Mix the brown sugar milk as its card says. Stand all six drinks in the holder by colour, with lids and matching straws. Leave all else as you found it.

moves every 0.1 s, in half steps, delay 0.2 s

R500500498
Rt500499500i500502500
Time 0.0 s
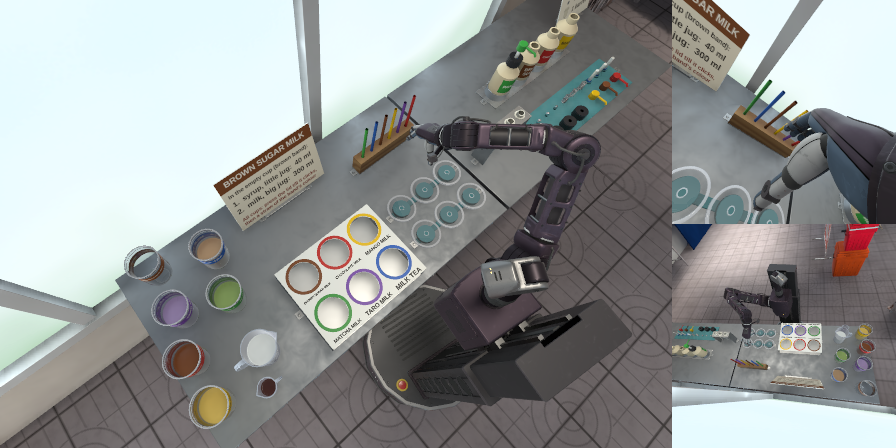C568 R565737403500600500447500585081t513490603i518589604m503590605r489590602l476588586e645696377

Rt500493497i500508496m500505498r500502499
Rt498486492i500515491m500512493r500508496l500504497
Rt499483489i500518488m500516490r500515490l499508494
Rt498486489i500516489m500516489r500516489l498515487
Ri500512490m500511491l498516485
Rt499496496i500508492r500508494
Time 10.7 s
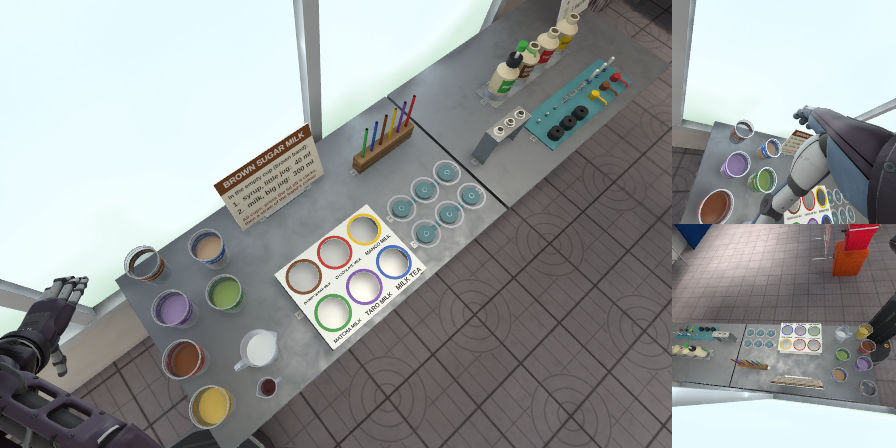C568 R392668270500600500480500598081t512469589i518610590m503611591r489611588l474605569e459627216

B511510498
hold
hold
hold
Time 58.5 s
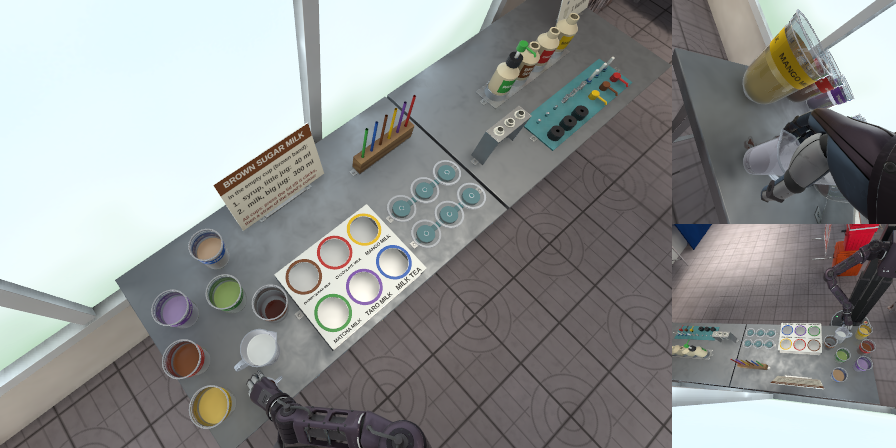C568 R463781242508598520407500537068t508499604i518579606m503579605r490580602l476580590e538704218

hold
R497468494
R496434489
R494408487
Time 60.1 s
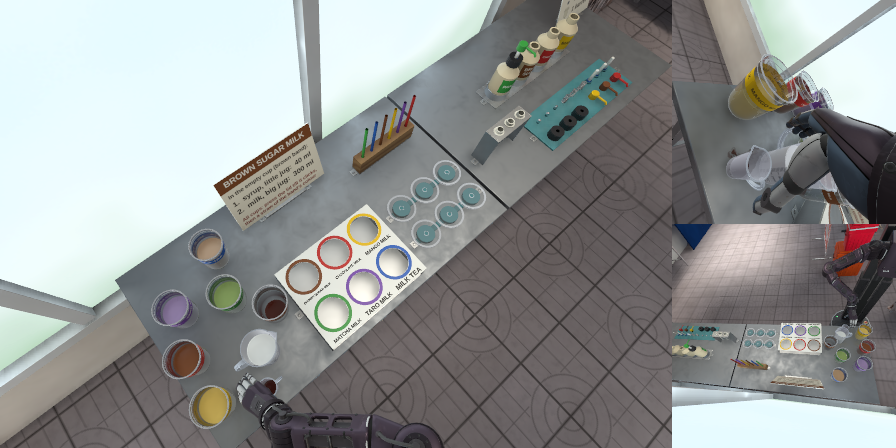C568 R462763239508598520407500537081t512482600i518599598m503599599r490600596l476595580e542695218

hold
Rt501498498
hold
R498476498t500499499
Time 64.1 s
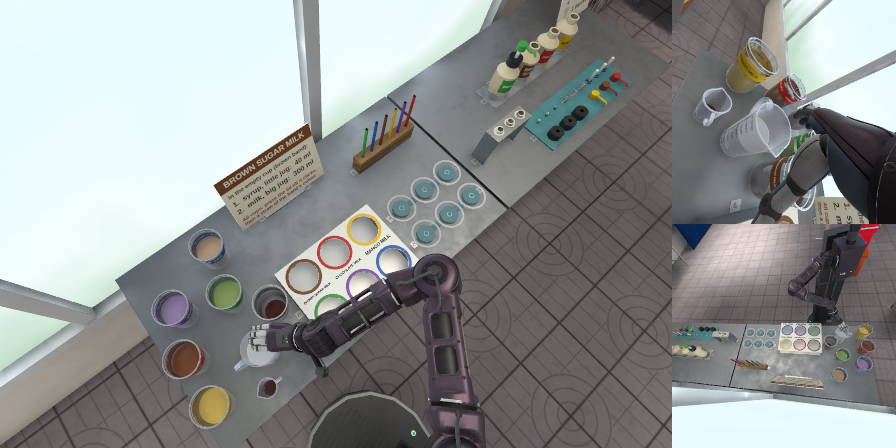C568 R473752272497598521401500486081t513469589i518610590m503611590r490611588l474605570e555688295

hold
R470492477506506501500t500505505i500495504m500491508r500494504l502495505
R440486456510512500500t500510508m500490508
R421482441514516500500i500495504m500496504r500495504l501495505
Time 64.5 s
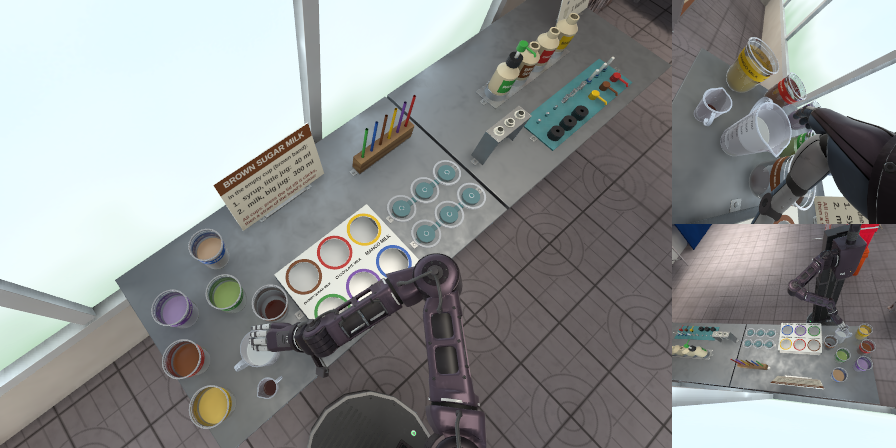C568 R473752272497598521401500486081t513469589i518610590m503611590r490611588l474605570e555688295

R425482444514516502500t500502501i500496504m500496503r500496504l500498502
R453488462i500496504r500496503
R483494485504504501500t500498499i500496503
Rt500501501l500501499
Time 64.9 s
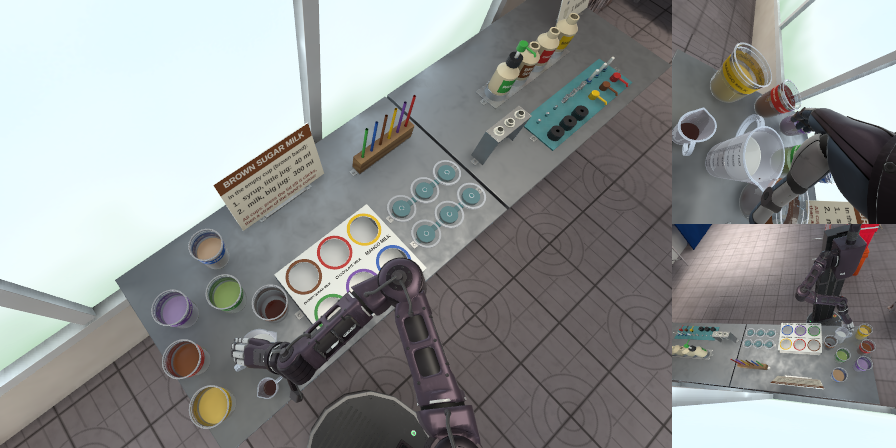C568 R460749263499596530400500495081t513477596i518604595m503603597r490605593l476597579e535691293

Rt500503502
Rt500501500i500498501m500499500
R500514500t500500501i499500500m500500499
R501536506t500501501e504512499
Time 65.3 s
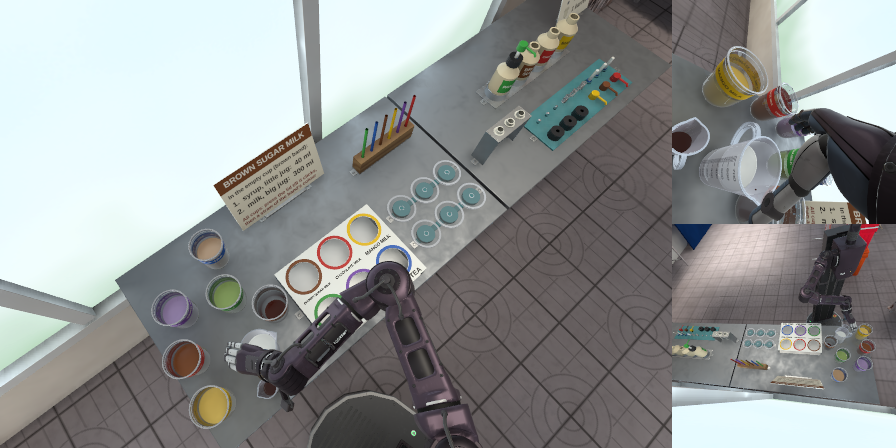C568 R458748261499595531400500497081t513477596i518600598m503600599r490602595l476597579e532691292

R502554512i500501500m500501500
R500556512498500500500
R500552510
R499544508500500500500
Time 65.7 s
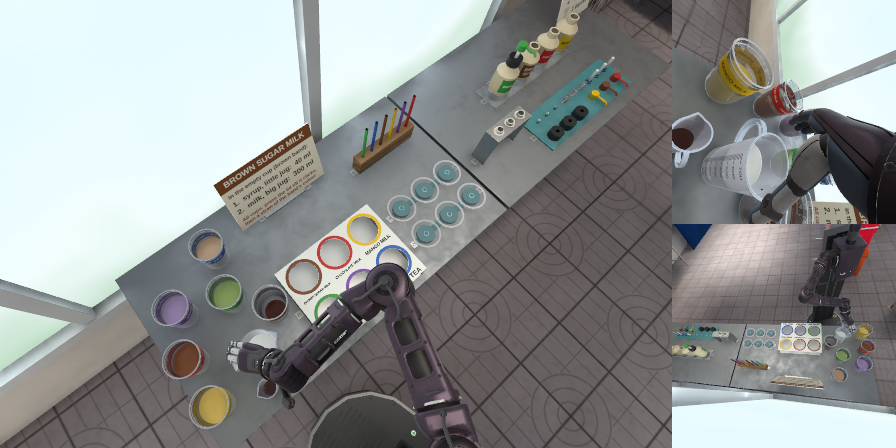C568 R458754263499595531400500497081t513478597i517600598m503600598r490602595l477597579e532694291

R501538506
R501532504
R500520502
R500508500
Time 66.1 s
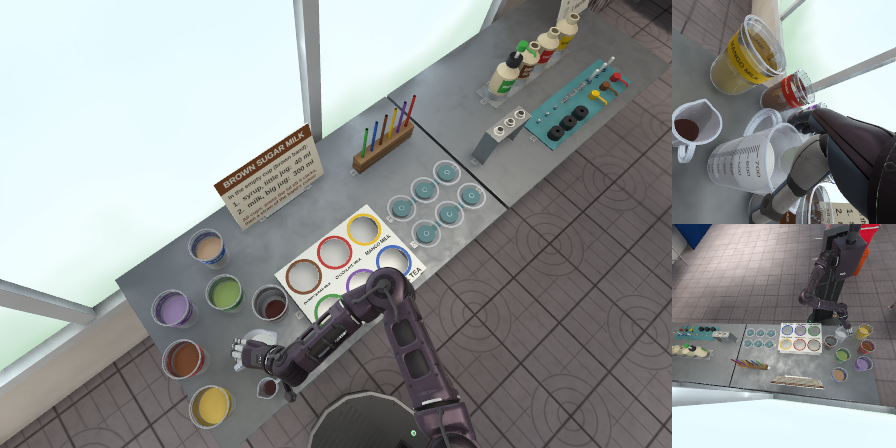C568 R458764265499595531400500497081t513478597i518601598m503601599r490602595l477597579e533699290

hold
hold
Rt492499499i500492504m500490506r499492506
Rt487505502i500481507m500484505r499482506
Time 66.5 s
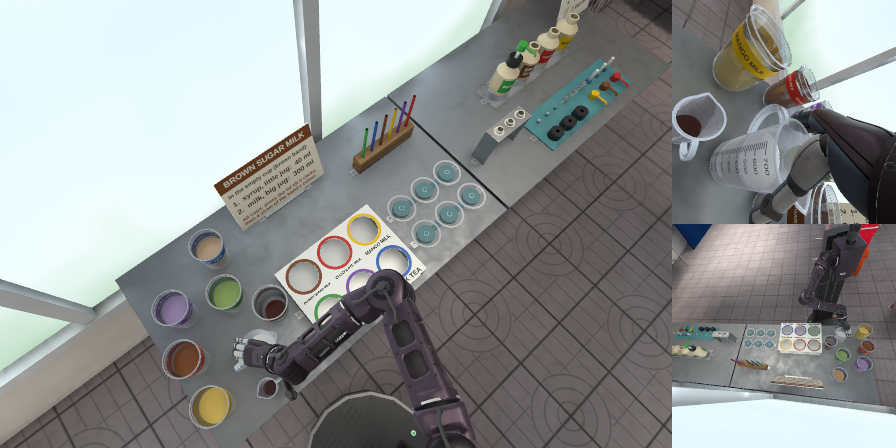C568 R458766266499595531400500497081t513478597i518601598m503601599r490602595l477597579e533701290

Rt489514505i501481506m500482504r499481506
Rt496521506i500498501m500482502r499480504
Rt503529506i499495503m500494502r499480501
Rt504542506i499489502m500483502r498480501
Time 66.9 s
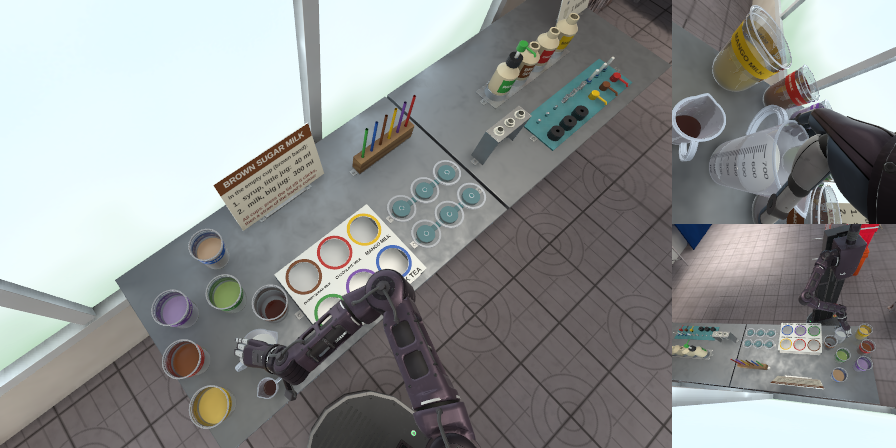C568 R458766265499595531400500497081t502482599i518587604m503588604r489587601l477597579e533701290

Rt501543504i500480503r499480501
Rt499540503i501480503m501482500
Ri501487503r501480500
Rt500541503i500487503
